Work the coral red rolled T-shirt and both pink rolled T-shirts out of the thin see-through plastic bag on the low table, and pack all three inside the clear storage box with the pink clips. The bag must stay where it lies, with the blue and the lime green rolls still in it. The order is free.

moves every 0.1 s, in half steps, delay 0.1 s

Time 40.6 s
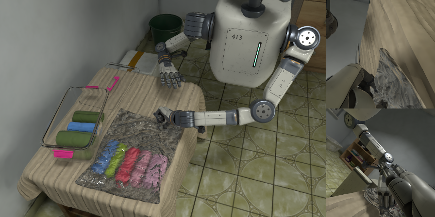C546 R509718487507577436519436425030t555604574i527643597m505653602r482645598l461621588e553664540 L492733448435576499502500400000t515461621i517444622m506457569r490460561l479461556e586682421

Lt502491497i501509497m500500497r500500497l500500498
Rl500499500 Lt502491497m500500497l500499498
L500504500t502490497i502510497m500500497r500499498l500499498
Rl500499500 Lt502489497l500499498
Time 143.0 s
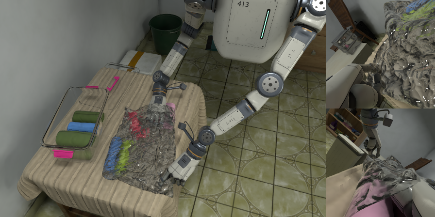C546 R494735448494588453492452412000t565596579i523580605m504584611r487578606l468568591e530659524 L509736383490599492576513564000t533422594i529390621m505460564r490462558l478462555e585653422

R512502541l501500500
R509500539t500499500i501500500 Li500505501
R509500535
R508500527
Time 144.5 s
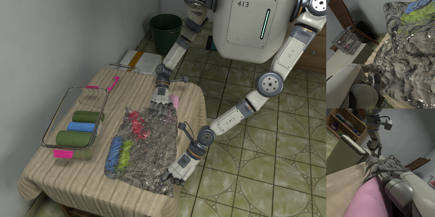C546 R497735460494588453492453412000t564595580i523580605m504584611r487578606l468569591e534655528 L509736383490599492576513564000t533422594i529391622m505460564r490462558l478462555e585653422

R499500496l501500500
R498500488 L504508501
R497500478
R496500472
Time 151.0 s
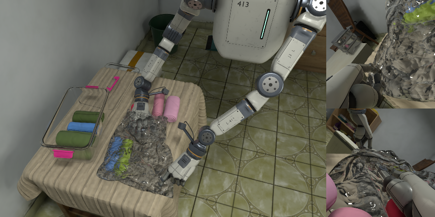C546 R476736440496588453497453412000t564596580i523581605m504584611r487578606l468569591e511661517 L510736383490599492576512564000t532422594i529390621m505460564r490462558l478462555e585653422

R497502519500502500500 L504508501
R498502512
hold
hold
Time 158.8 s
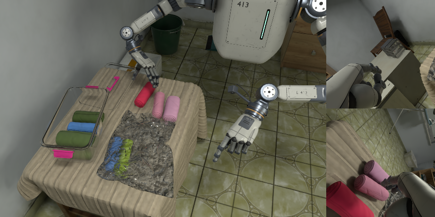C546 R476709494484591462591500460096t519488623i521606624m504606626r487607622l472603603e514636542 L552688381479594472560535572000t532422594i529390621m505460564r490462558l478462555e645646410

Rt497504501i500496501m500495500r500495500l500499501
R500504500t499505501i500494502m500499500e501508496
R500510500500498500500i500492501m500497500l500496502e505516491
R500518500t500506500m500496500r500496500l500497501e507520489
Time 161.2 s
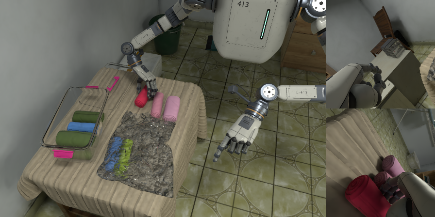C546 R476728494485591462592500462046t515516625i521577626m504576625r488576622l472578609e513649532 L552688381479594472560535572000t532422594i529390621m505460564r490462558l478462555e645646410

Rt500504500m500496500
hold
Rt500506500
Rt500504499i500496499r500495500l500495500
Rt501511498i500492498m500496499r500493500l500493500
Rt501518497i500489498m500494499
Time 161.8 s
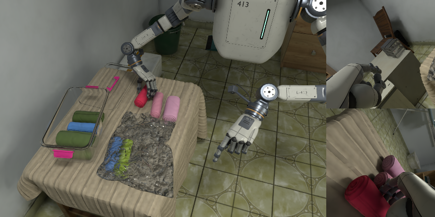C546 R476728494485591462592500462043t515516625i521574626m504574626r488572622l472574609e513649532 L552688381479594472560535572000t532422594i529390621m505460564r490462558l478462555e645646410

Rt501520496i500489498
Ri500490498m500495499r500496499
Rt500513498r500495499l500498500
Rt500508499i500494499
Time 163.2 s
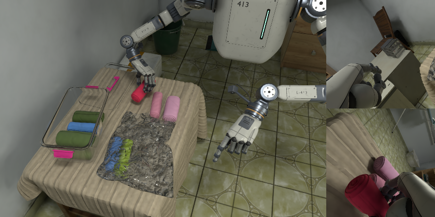C546 R475718494483591463591501459028t517524624i521566625m504568625r487565622l473564609e515645536 L552688381479594472560535572000t532422594i529390621m505460564r490462558l478462555e645646410

R476418487500522500500e525500505
R473424483500526500500l500499500e518508500
R465436479500530500500t499514497i499491498m500496499r500496499e509516491
R458448472500534500500t499512497i499492498e500518488
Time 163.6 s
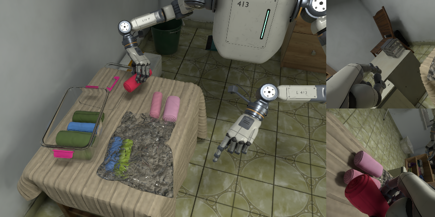C546 R469701491477591467582501443027t517524624i521566625m504567625r488564622l473563609e519644538 L552689381479594472560535572000t532422594i529390621m505460564r490462558l478462555e645646410

R453456466500536500500t499511498i499493499m500497499
R451460464498538500500t499510498i500494499
R449464465498538500500t499509499i500494499
R444470463500538500500t499508499i500495499m500498500l500499500
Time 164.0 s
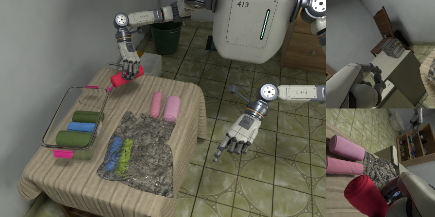C546 R457691483468591475561500421030t516522625i521567626m504567625r487564622l473563609e516647535 L552688381478594472560535572000t532422594i529390621m505460564r490462558l478462555e645646410

R440476460500538500500t499507499r500496499
R436486458500538502500t499507499i500496499
R433494457500538502500t499507499
R429498455500538500500t499507499
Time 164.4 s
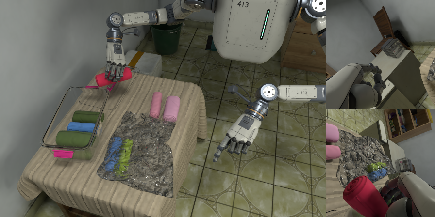C546 R445687476462591484540501408033t516519625i521567626m504567625r487563622l473562609e511648532 L552688381479594472560535572000t532422594i529390621m505460564r490462558l478462555e645646410

R427500456500538500500t499507499i500496499m500499500
R427502456500538502500
R429502457500536502500t499507499
R434506459500534502500
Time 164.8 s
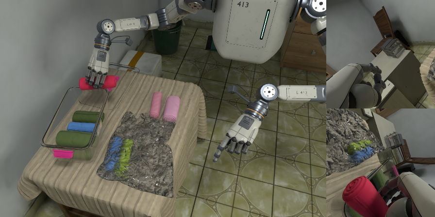C546 R430687466460591495512500401035t516518625i521567626m504567626r487563622l473562609e501650525 L552688381479594472560535572000t532422594i529390621m505460564r490462558l478462555e645646410

R442514464500530502500
R458518473500524502500t499510499i500495499m500498499
R473516483500516500500t499512498
R487512492500508500500m500497499
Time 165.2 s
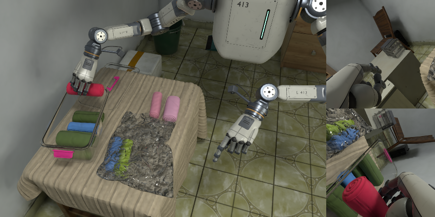C546 R418690460459591504492501400035t516517625i521567626m504567626r487563622l473562609e494651518 L552688381479594472560535572000t532422594i529390621m505460564r490462558l478462555e645646410

hold
R500502500t499512498i500494499
hold
hold
R500508500t499510499i500495499
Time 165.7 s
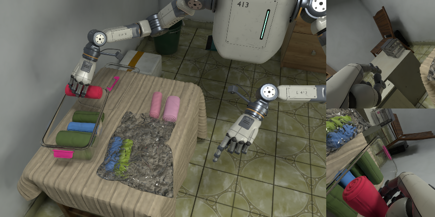C546 R417691459459591505490500401033t516519625i521567626m504567625r487563622l473562609e493652516 L552688381479594472560535572000t532422594i529390621m505460564r490462558l478462555e645646410

R500518502t499509499m500498500
R498532502500498500500t499508499i500496499
R498544502498496500500
R499552504t499508499
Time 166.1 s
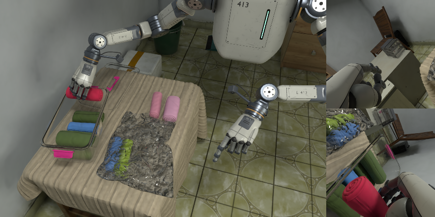C546 R417696459459591504491500400034t516518625i521567626m504567626r487563622l473562609e493652515 L552688381479594472560535572000t532422594i529390621m505460564r490462558l478462555e645646410

R499552504500496500500i500496499m500499499
R498550502t499508499
R500550502500498500500t499508499
R500542502500498500500
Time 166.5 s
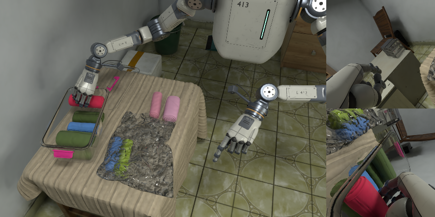C546 R417707460459591503493500400035t516517625i521567626m504567626r487563622l473562609e494655512 L552688381479594472560535572000t532422594i529390621m505460564r490462558l478462555e645646410

R500532502t499510499m500498500
R498526500i500495499
R500522500t499511499
R500514500t499510499
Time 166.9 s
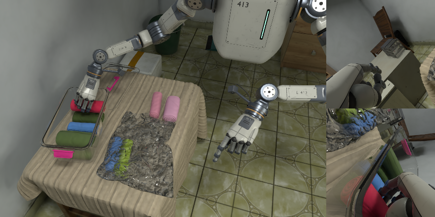C546 R416715460459591503494500400035t516518625i521567626m504567626r487563622l473562609e494656510 L552688381479594472560535572000t532422594i529390621m505460564r490462558l478462555e645646410

R500508500t499509499m500498499
R500504500
Rt499508499i499496499
hold
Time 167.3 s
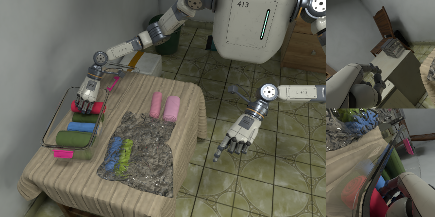C546 R417716460459591503494500400035t516517625i521567626m504567626r487562622l473562609e494657509 L552688381479594472560535572000t532422594i529390621m505460564r490462558l478462555e645646410

hold
Rt499508499i500497500m500499500r501498499l500501500
Rt499507499i500500499m500501500r501502500l500505500
Rt499506499i500502499m500503500r500507500l500509500
Rt499506499i500503499m500503499r500508499l500509500
Rt499507499r500506499l500507500
Rt499508499r500504499
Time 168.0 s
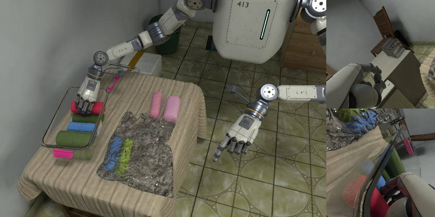C546 R417716460459591503494500400039t515517625i521572626m504571626r487569622l473570609e494657509 L552688381479594472560535572000t532422594i529390621m505460564r490462558l478462555e645646410

Rt500505499i500502500m501502500r500504500l500504500
hold
Rt500501499i501504500m501505500r500504500l500505500
Ri501503499m500504499
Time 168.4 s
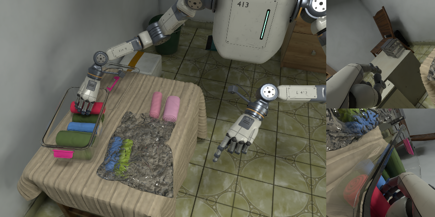C546 R417716460459591503494500400042t515519625i521575626m504575626r487574621l472575609e494657509 L552688381479594472560535572000t532422594i529390621m505460564r490462558l478462555e645646410

Rt500501499
Rt500501499
Rt500497500i500503500m500502500r500503500l500503500
Rt500497500m500501500
Rt500495500i499503500m500502500r500504500l500504500
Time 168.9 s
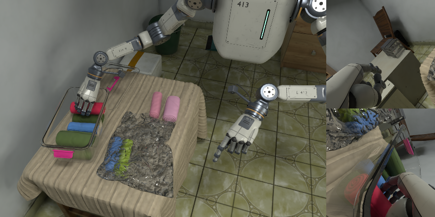C546 R417716460459591503494500400048t515517624i522580625m504580625r487578621l472580609e494657509 L552688381479594472560535572000t532422594i529390621m505460564r490462558l478462555e645646410

R500498500t501496500i499501500
R500488500t501497500
R500474500t500499501m500500501
R500458500t500501501
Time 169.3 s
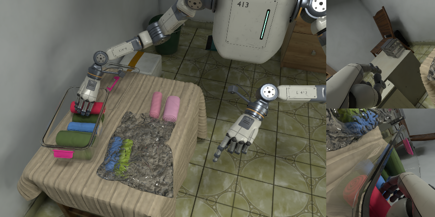C546 R417715460459591503494500400055t515512624i521582625m504581625r487581621l472584609e494657509 L552688381479594472560535572000t532422594i529390621m505460564r490462558l478462555e645646410

R502444500
R506434499t500501500
R508428501
R508436501
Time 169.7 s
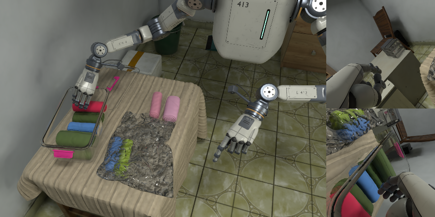C546 R417704460459591503494500400055t515512625i521582625m504581626r487581621l472584609e494654514 L552688381479594472560535572000t532422594i529390621m505460564r490462558l478462555e645646410

R506452499
R504472499
hold
hold
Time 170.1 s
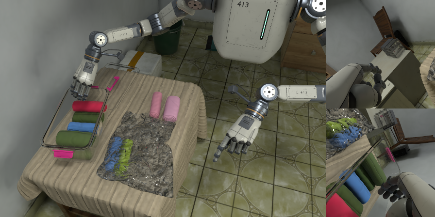C546 R419693460459591503494500400055t515512625i521582625m504581626r487581621l472584609e494651517 L552688381479594472560535572000t532422594i529390621m505460564r490462558l478462555e645646410

hold
R500500500
R502500500498498500500t500499500i500501501m500502500r500502500l500502500
R508500503498494500500
R519500505500488500500t500497500i500502500m500503500r500503500l500503500
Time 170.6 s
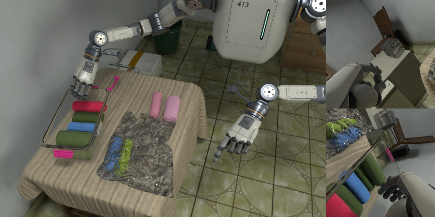C546 R419693460459591502494500400055t515512625i521582625m504582626r487582621l472584609e494651518 L552688381479594472560535572000t532422594i529390621m505460564r490462558l478462555e645646410

R536498509500478500500
R550498513500470500500t500497500i500502500m500502500r500503500l500502500
R559500516500464500500
R559500516500462500500t500497500i500503500m500503500r500503500l500502500
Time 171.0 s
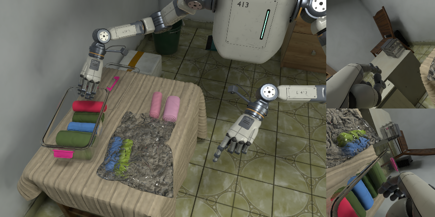C546 R428692462459591494513500401061t515509625i521585625m504585626r487586621l472588609e499650523 L552688381478594472560535572000t532422594i529390621m505460564r490462558l478462555e645646410

R561500516500462500500i500502500
R561500516500462500500t500497500i500503500m500503500r500502500l501502499
R563500518500462498500
R561500516500462498500t500498500i500502500m500502500r500502500l500502499
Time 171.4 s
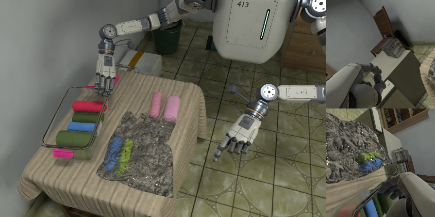C546 R439692465461591484537500407066t515507625i521587626m504587626r487588621l472590609e503649527 L552688381478594472560535572000t532422594i529390621m505460564r490462558l478462555e645646410

R561502516500462498500l500501500
R559506516500462500500t500498500i500501500l500499500
R559516518500462500500t500499500l500501500
R563522516500462500500t500499500i500501500m500501500r500501500
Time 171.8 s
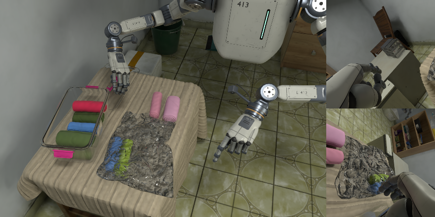C546 R453693468467591474562500421070t515505625i521589626m504589626r487590621l473591609e507648531 L552688381479594472560535572000t532422594i529390621m505460564r490462558l478462555e645646410

R561526516500462500500t500499500
R561528518502462498500i500501500m500502500r500502500
R561530518502462498500t500499500
R561530516500462500500t500499500i500501500l500501500
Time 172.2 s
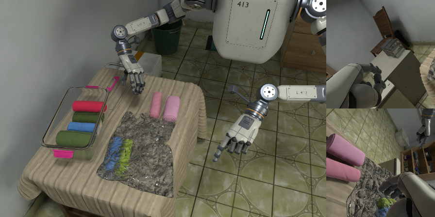C546 R466698472476591466582500442072t515504625i521590626m504590626r487591621l472592608e511646534 L552688381479594472560535572000t532422594i529390621m505460564r490462558l478462555e645646410

R561530516500462500500t500499500
R559528516500464500500t500499500i500501500m500501500
R557528514500464500500
R555526515500466498500
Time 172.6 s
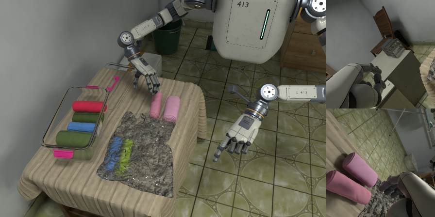C546 R481705476487591461596501470074t515503625i521591626m504592626r487592621l472592608e514645536 L552688381479594472560535572000t532422594i529390621m505460564r490462558l478462555e645646410

R540520513500474498500
R525512507500484500500
R512506502500492500500
hold
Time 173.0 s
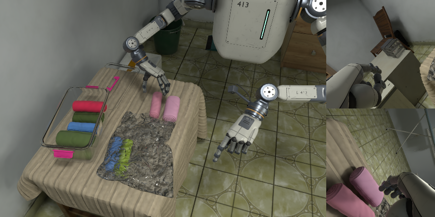C546 R489709478494591459599500487074t515502625i521591626m504592626r487592621l472592608e515644537 L552688381479594472560535572000t532422594i529390621m505460564r490462558l478462555e645646410

hold
hold
R500504500t500502500m500499500r501498500l500499500
R500510500t500507500i500497500m500498499r500496500l500498501
R500518498502500500500t500504500i500496500m500496500
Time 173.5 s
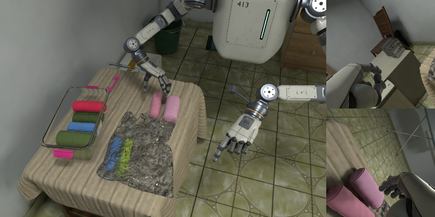C546 R490710478495591459599500488074t515503625i521591626m504592626r487591621l473591609e515644537 L552688381479594472560535572000t532422594i529390621m505460564r490462558l478462555e645646410

R498526498t500501500i500499500m500499500r500496500l500499500
R498530498t500506500i500497500m500497500l500498500e502516486
R498530498500502500500t500503500i500496500m500495500r500497500l500497500
R498530498
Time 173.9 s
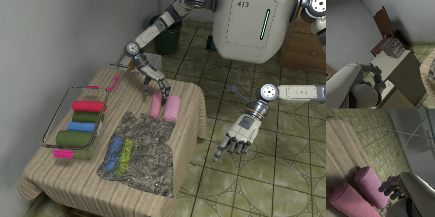C546 R489715477495591460599500488066t515508625i521588626m504589625r487586621l473588609e514647535 L552688381479594472560535572000t532422594i529390621m505460564r490462558l478462555e645646410

R498532498t500502500i500499500m500499500
R500532500502500500500t500509500i500496500m500498500
R500530500t500502500i500499500m500499500
R500530500t500497500
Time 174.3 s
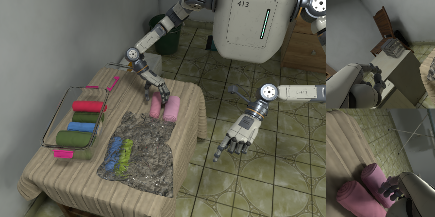C546 R489722477495592460599500487057t515513625i521584626m504585625r487585621l473586609e514649532 L552688381479594472560535572000t532422594i529390621m505460564r490462558l478462555e645646410

R500528500
R500522500
R500514500
R500508500
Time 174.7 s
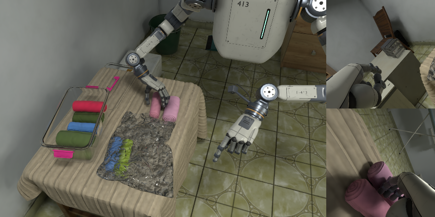C546 R489727477495592460599500487058t515511625i521583626m504583625r487585621l473586609e513651529 L552688381479594472560535572000t532422594i529390621m505460564r490462558l478462555e645646410

Rm500501500
Ri501501500
Rt500505500i501495500m500494500r500494500l500494500
Rt500511500i500489500m500488500r500488500l500488500
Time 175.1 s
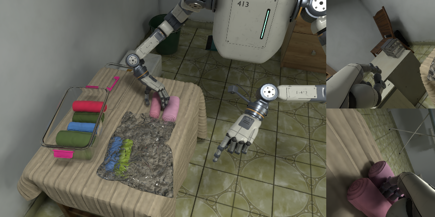C546 R489728477495592460599500487058t515510625i521583626m504583625r487585621l473586609e513652529 L552688381479594472560535572000t532422594i529390621m505460564r490462558l478462555e645646410

Rt500511500i500488500m500488500r500488500l500489500
Rt500510500i500494500m500495500r500494500l500496500
Rt500504500i500495500m500495500r500495500l500496500
Rt500505500
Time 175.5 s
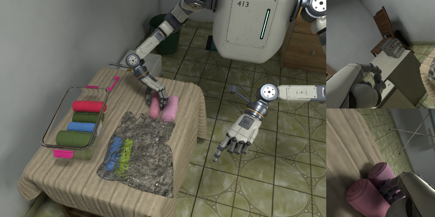C546 R489728477495592460599500487039t515519625i521572626m504573626r487572621l473574609e513652529 L552688381479594472560535572000t532422594i529390621m505460564r490462558l478462555e645646410

Rt500506498i500495499m500498499r500494500l500493500
Rt501514497i500491498m500496499r500494500l500494500
Rt501520495i500488497m500494498
Rt501519496
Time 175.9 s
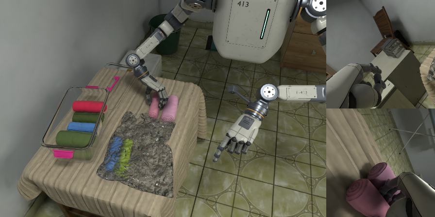C546 R489728477495592460599500487033t515522624i521569625m504570625r487567622l472567609e513652529 L552688381479594472560535572000t532422594i529390621m505460564r490462558l478462555e645646410

Rl500499500
Rt501513497r500497500l500499500
Rt500510498i500493499m500497500l500498500
Rt500507499i500495499
Rt500505499i500496499m500498500r501497500
R500500500i500495499m500497500r501496500l500499500
R500494500t500513497i499492498m500496499
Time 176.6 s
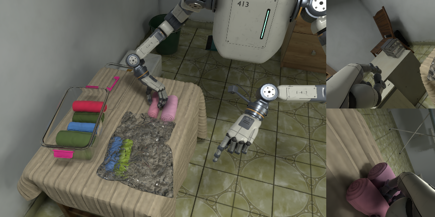C546 R489728477495592460599500487028t516525624i521567625m504568625r487565622l472564609e513652529 L552688381479594472560535572000t532422594i529390621m505460564r490462558l478462555e645646410

R500484500t501518495i499489497m500495498r500497499
R498470498500502500500
R495454497498506500500t500517496m500495499l500499500
R491438495498512500500
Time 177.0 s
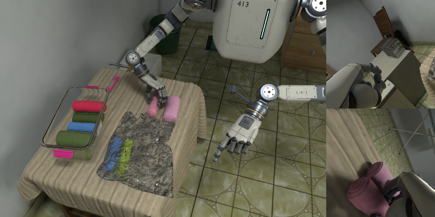C546 R489725477495592460599500486024t516528624i521566625m504567625r487563622l472564609e513650531 L552688381479594472560535572000t532422594i529390621m505460564r490462558l478462555e645646410

R485426494500518500500t500515496e515482522
R481420491500524500500t500515496i500490498r500497500l500499500
R476424489500526500500i500489498m501495499
R470432486500530500500m501495498
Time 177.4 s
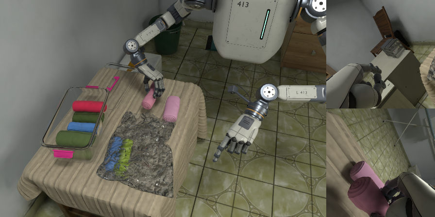C546 R486710476489591461597500474022t517529624i521566625m504566625r487563622l472563609e516646535 L552688381479594472560535572000t532422594i529390621m505460564r490462558l478462555e645646410

R461446483500532500500t500516495i500489497m500494498r501496499l500499500
R453456482500534500500l500498500
R449466479500536500500
R448470477500536500500t500515496
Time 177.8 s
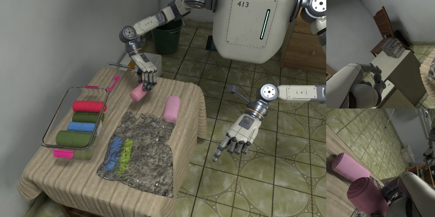C546 R476696472479592466586500449021t517529624i521564626m504565625r487561622l472561609e515645536 L552688381479594472560535572000t532422594i529390621m505460564r490462558l478462555e645646410

R447470479500536500500t500514496
R445470479498536502500i499491498
R444474477500536502500t499513497m501496499
R440478476500538500500
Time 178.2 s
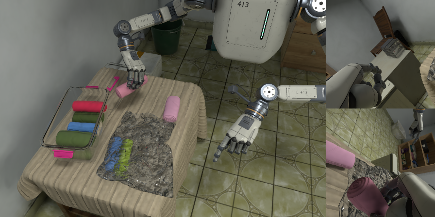C546 R465691468472591471571500430021t517529624i521564626m504564625r488561622l472560609e512646535 L552688381479594472560535572000t532422594i529390621m505460564r490462558l478462555e645646410

R438486474500538500500t499512497i500491498r500497499
R434494475500536502500t499511497i500492498l500499500e472514474
R429498471500536502500t499509498i500494498m500497499
R427500472500536500500t499507498
